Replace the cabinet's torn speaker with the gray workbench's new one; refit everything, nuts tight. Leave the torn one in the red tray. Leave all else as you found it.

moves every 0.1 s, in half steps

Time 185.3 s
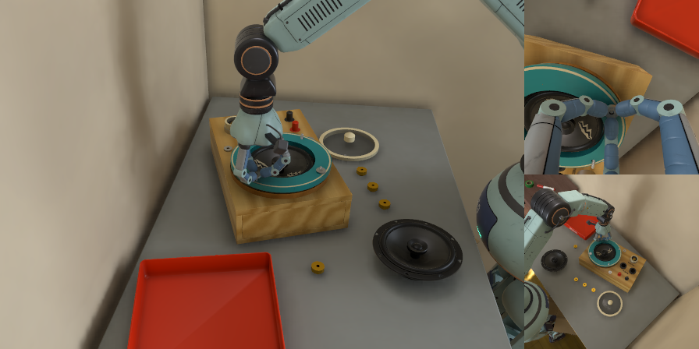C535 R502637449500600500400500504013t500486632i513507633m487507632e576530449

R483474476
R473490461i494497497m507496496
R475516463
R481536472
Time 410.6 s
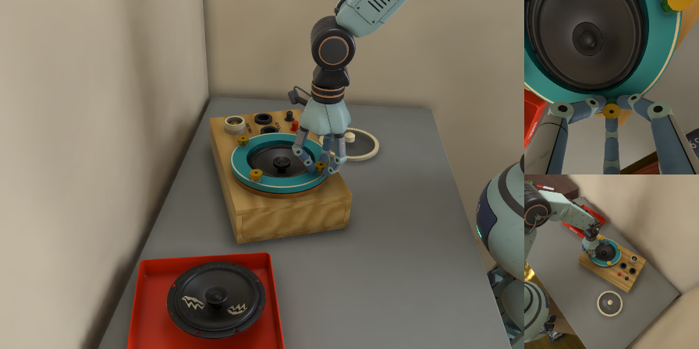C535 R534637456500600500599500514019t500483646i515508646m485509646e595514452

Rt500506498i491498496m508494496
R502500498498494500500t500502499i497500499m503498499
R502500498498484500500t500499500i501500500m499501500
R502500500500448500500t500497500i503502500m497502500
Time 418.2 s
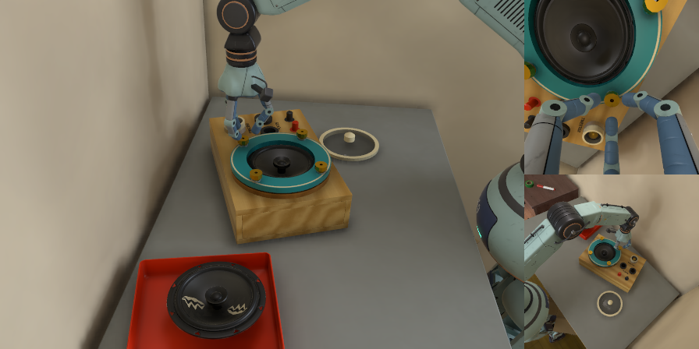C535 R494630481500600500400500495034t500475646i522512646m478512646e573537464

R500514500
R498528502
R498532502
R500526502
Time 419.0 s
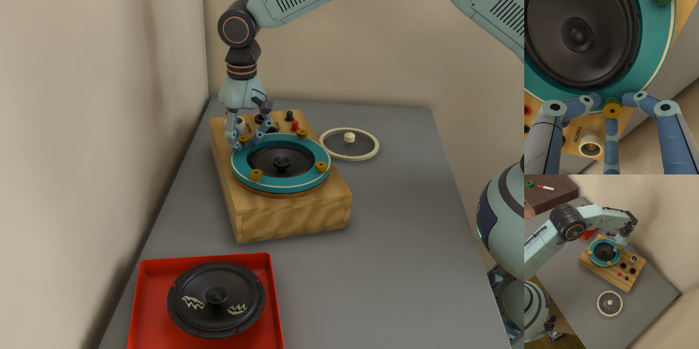C535 R494637482500600500400500495034t500475646i522512646m478512646e571539464

Rt500505500i496498500m504498500
hold
R500500500500502500500t500505500m504498500
R500500500500508500500t500505500i496498500m504497500
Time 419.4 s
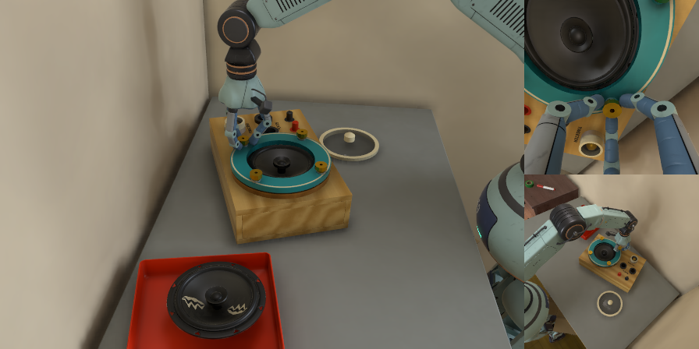C535 R494637482500600500400500497025t500480647i518510646m482510647e571539464

R500500500500518500500t500505500m504497500
R500500500500550500500t500499500i500501500m504497500
R500500500500584500500t500499500m505498500
R498500500500598500500t500503499i497499499m502499499
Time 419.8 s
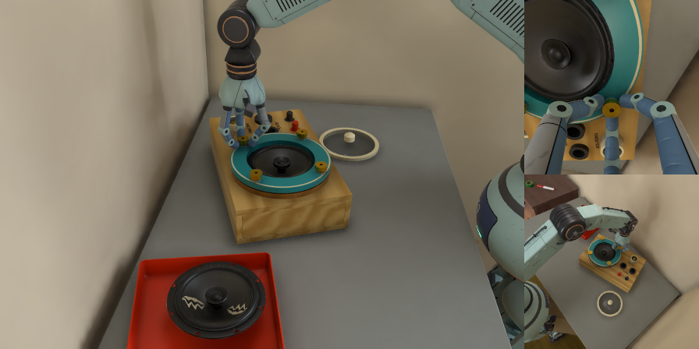C535 R494637482500600500409500542022t500480647i518511646m486510647e571539464

R500502500500602500500t500508497i493496497m506496496
R500502500500604500500t500511496i489493495m509493494
R500500500500604502500t500511495i490494495m509492494
R498500500500602502500
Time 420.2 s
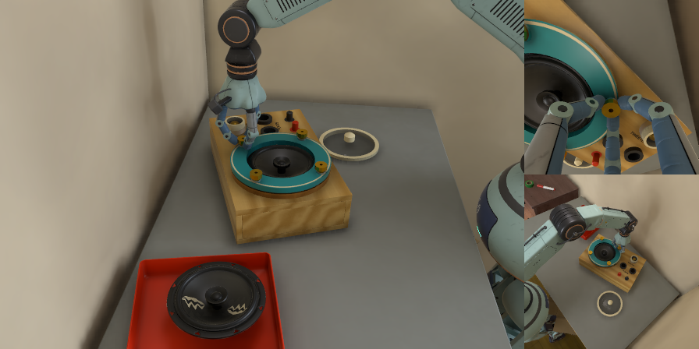C535 R494637482500600500466500594019t500482647i515509646m487510646e571539464

R498500500500602500500t500509497i493495497m507493496
R498500500500602500500t500508497i494496498m506493497
R498500500500604500500t500509496i493495497m507492496
R498500500500602500500t500510496i492495496m508491495
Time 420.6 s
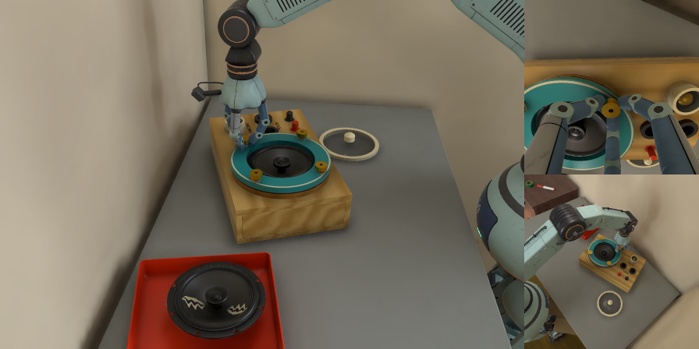C535 R495637481500600500542500591019t500482647i515509646m487510646e571539464

R496500500500602500500t500511495i491494495m509491494
R496500502502602500500
R496500502502604500500m508491495
R498500502500606502500
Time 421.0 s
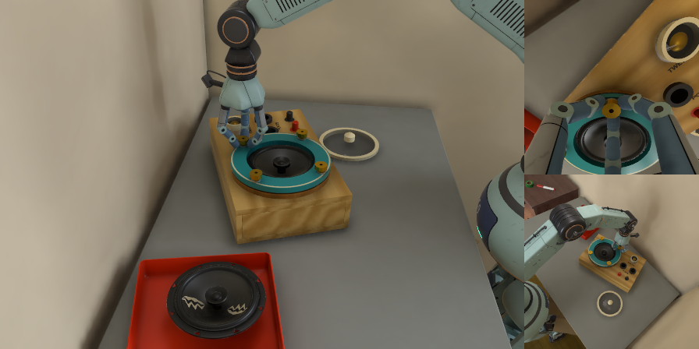C535 R494637481500600500594500535019t500482647i515509646m487511646e571539464

R498500504500596502500
R498500504500560500500t500510496i490496495m508489494
hold
R498500502500504500500i489499496m507488495
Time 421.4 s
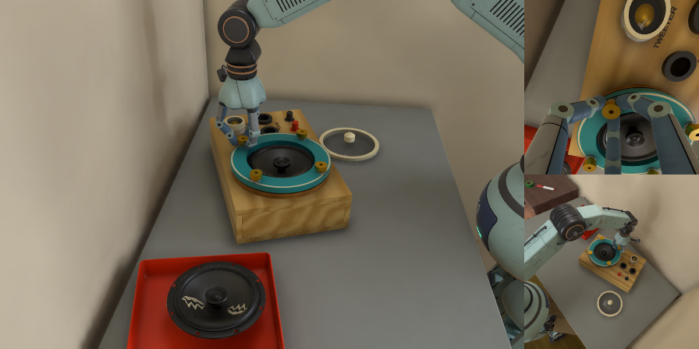C535 R494637481500600500600500500019t500482647i515507645m487511647e571539464

hold
hold
hold
hold
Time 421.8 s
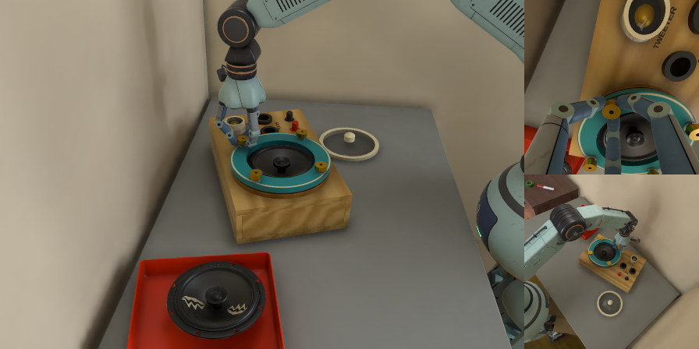C535 R494637482500600499600500500019t500483647i515508646m486511647e571539464

Ri490499496m507487494
Rt500507497i492499497m507492496
Rt500502499i497500499m502497499
Rt500499500i501500500m499501500
R500502500502498500500t500497500i503501500m497501500
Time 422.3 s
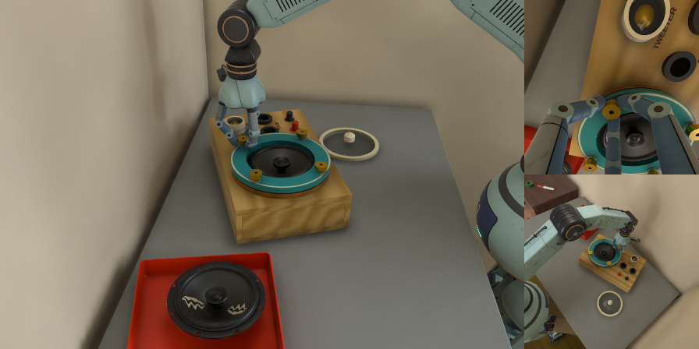C535 R494637482500600500600500500021t500482647i516508646m485513647e571539464

R500498500502496500500t500495500i504502500m496502500
R500486500500486500500t500493500i506504500m493502500
R500472498500470500500t500495500i504503501m494500500
R502466490500436500500t500498500m497499500
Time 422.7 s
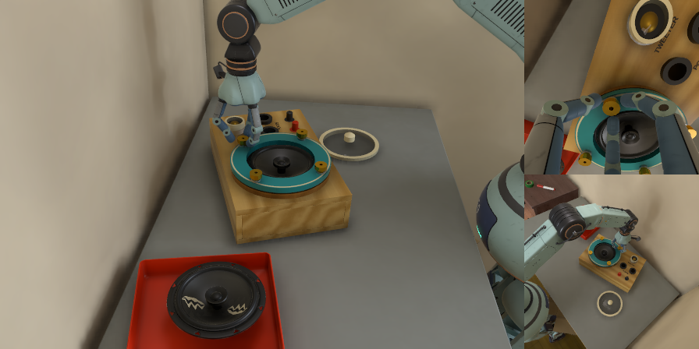C535 R494634481500600500599500512033t500475647i521511646m479514647e572538464

R505470480500406500500
R507480470500392500500
R507488464500390500500
R509492460500388500500
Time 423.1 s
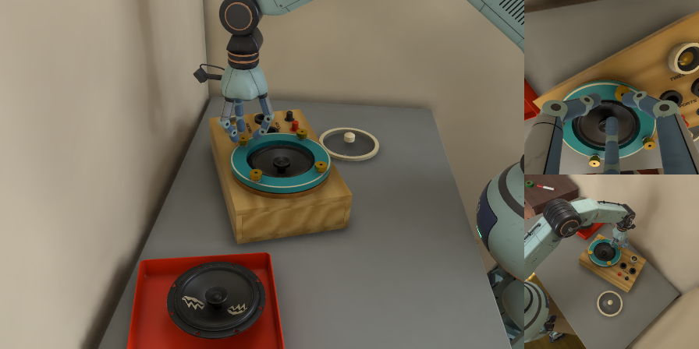C535 R495629475500600500563500578034t500475647i521512647m478513647e574534461

R509494460500388500500
R509496460500388500500
R509498460500390498500
R509500460500390498500
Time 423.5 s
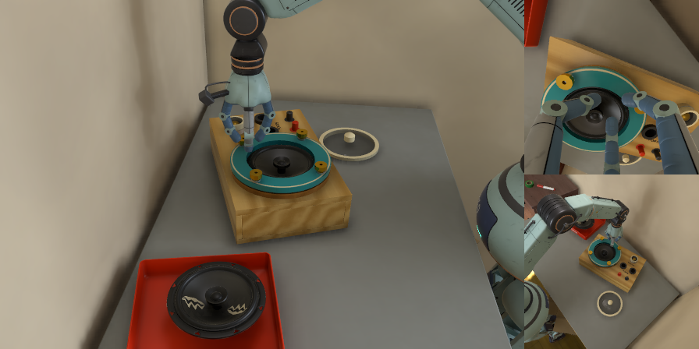C535 R498628467500600500484500599034t500475647i521512647m478513647e576531457

R509500460500388500500
R509502460500390500500
R509504460500388500500
R509506460500390498500
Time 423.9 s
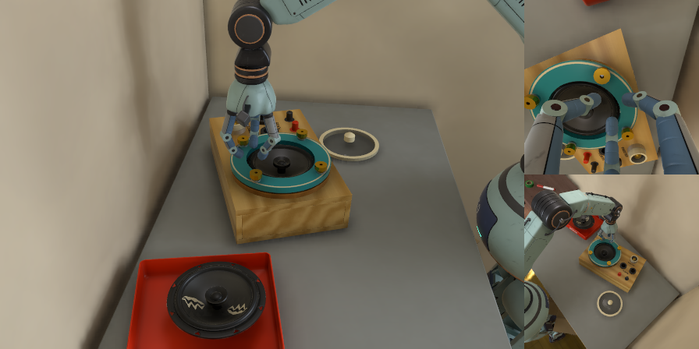C535 R500629458500600501415499553034t500475647i521512647m478513647e577529452

R509506460500392498500
R507506466498402500500
R507506470498416500500
R504504484500450500500
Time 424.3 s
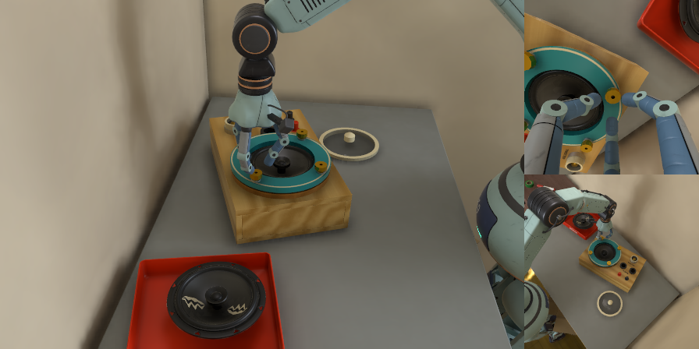C535 R501630450500600500402500482034t500475647i521512647m478513647e578528449

hold
hold
R500514500
R500528500
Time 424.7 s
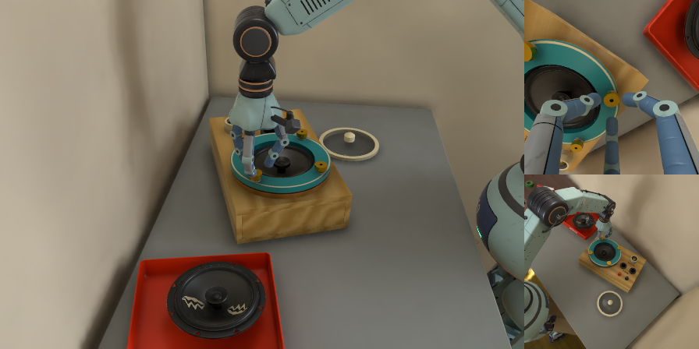C535 R501631449500600500403500475034t500475647i521512647m478513647e578528449

R500530500
R498526500
R500516500
hold
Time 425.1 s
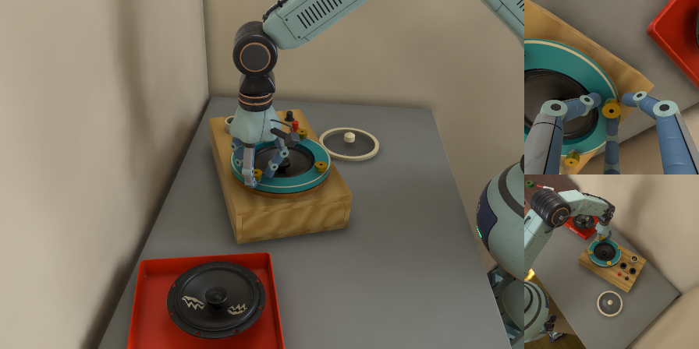C535 R501637449500600500403500475034t500475647i521512647m478513647e576531449

hold
hold
Rt500505500i495498500m505497500
R500500500500502500500
R500500500500506500500t500505500i495497500m505497500
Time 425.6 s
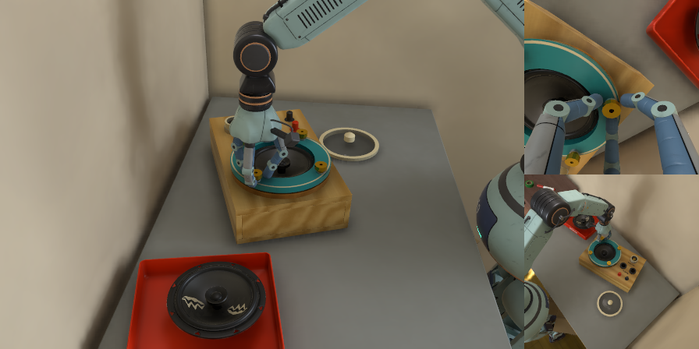C535 R501637449500600500403500475027t500479647i518511647m481511647e576531449

R500500500500518500500t500505500i495497500m505497500
R500500500500556500500t500505500i495497500m505497500
R500500500500596500500t500501500i499500500m503498500
R498502500500614500500t500504498i494497497m505497497
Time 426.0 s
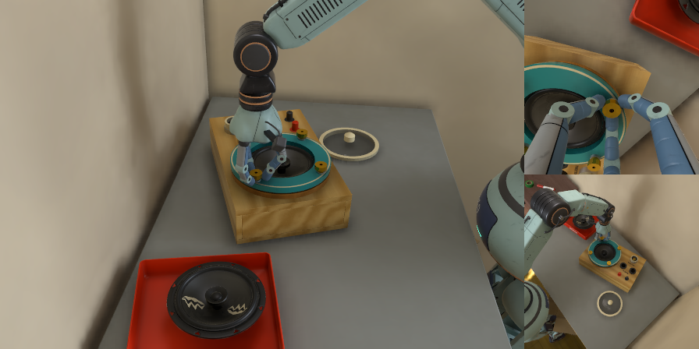C535 R501637449500600500401500517021t500481648i516509648m485510648e576530449

R498502500500618500500t500507496i490494494m509494494
R500502500500616500500t500510495i488493493m511493493
R500500500500618500500
R498500500500618500500
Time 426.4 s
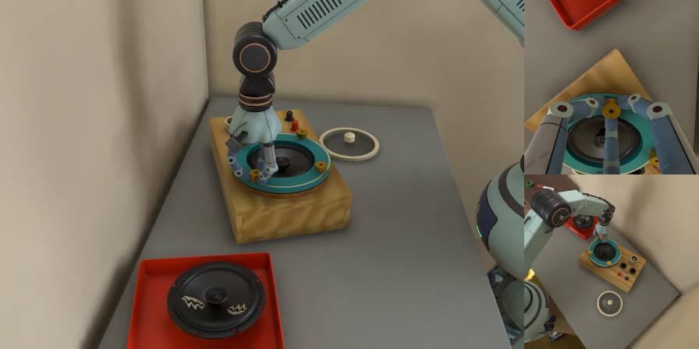C535 R501637449500600500451500587019t500482646i515508646m485508646e576531449

R498500500500616502500
R498500500500616502500i489494495
R498500500500618500500
R498500500500620500500
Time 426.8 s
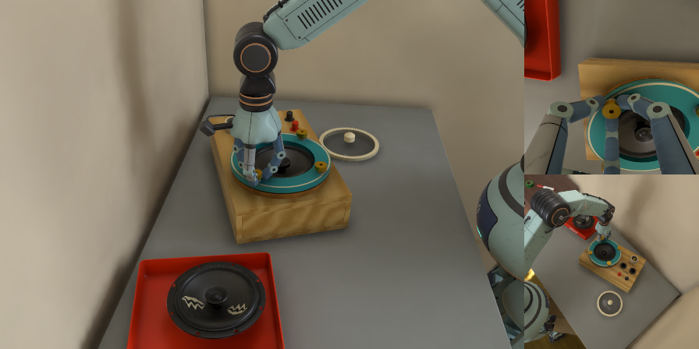C535 R501637449500600500537500593019t500482646i515508647m485509646e576531449

R498500502500618500500
R498500502500618500500
R500500500500610500500i488497494m509490494
R500500500500568500500i487500495
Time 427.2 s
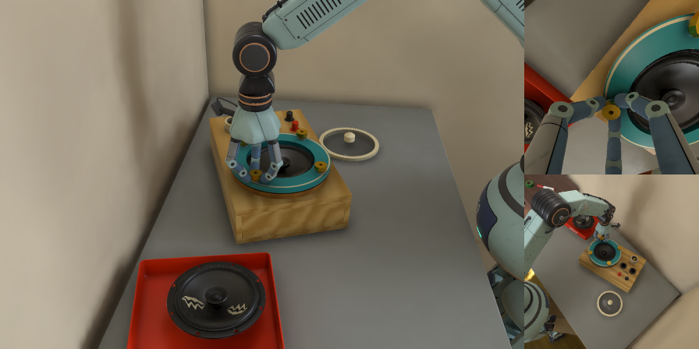C535 R501637449500600500595500531018t500483646i516504646m487512646e576531449

Ri487502495m507487495
hold
Ri486502495m507486495
hold
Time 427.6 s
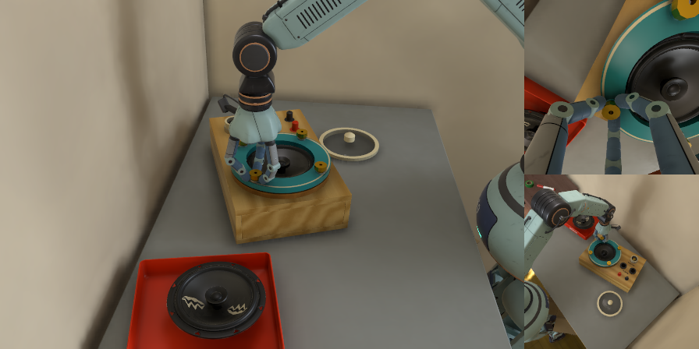C535 R501637449500600500598500522018t500483646i515505646m486512647e576531449

Ri486502495m507485494
hold
hold
hold
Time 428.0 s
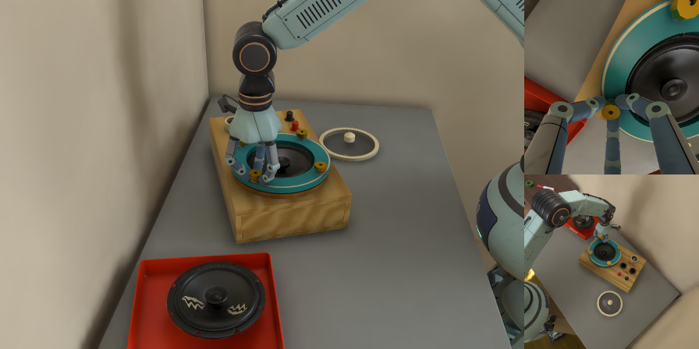C535 R501637449500600500597500522018t500483646i515506646m485511647e576531449

Ri487502495
hold
Rt500508497i489500496m509488494
Rt500504498i494501498m504494497
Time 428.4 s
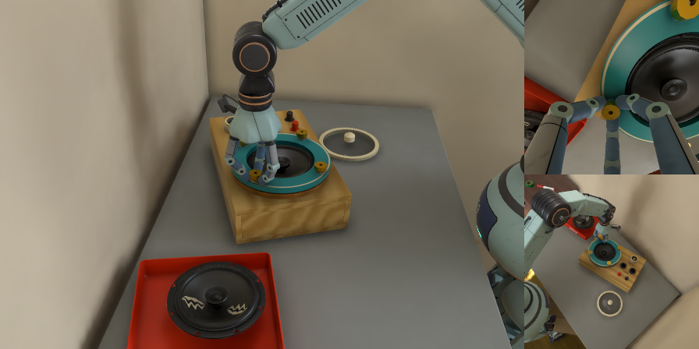C535 R501637449500600500597500522018t500483646i514507646m485510647e576531449

Rt500499500i501500500m500501500
R500500500500500500500t500498500i502501500m498501500
R500500500500498500500t500496500i504502500m496502500
R500492500500490500500t500493500i506505500m494502500
R500476500500478500500t500495500i505505500m494501500
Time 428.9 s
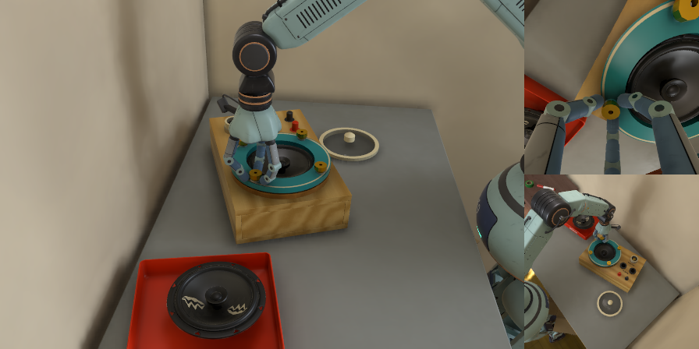C535 R501636449500600500597500526028t500478646i519509646m481513647e576531449

R504466506500448500500m497500500
R512468518500414500500
R517476528500396500500
R521482533500390500500
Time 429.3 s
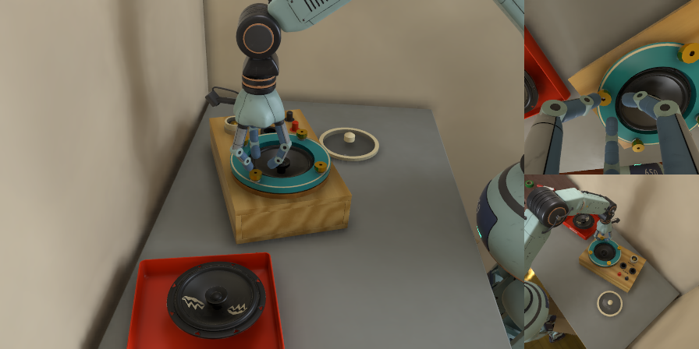C535 R503630453500600500567500574034t500475646i522512646m478513647e579527451

R523488537500388500500
R523492537500390500500
R525494537500388500500
R525496537500388500500
